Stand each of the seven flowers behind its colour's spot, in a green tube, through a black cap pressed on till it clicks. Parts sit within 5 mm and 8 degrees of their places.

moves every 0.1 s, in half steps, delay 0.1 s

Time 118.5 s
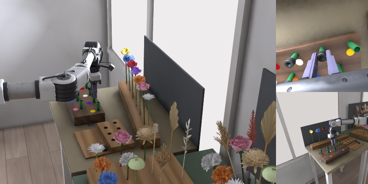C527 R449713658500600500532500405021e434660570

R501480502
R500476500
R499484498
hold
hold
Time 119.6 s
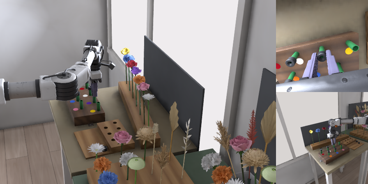C527 R450712658499600498533498405021e433659572

R499504498500500500500
R500502500
hold
hold
hold
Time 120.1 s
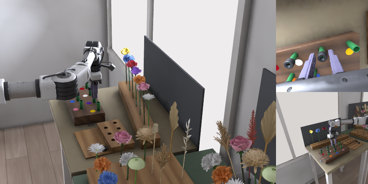C527 R450713658499600497532498405032e433659572

hold
hold
hold
hold
hold
R500476496
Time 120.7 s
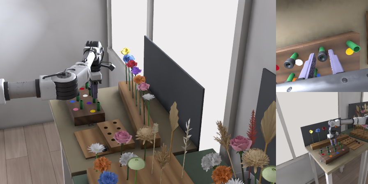C527 R450713658499600497532498405032e433659572

R501454486
R503452460
R505470431501500502500e510488431
R510490406e509496404
R511504391e504500391
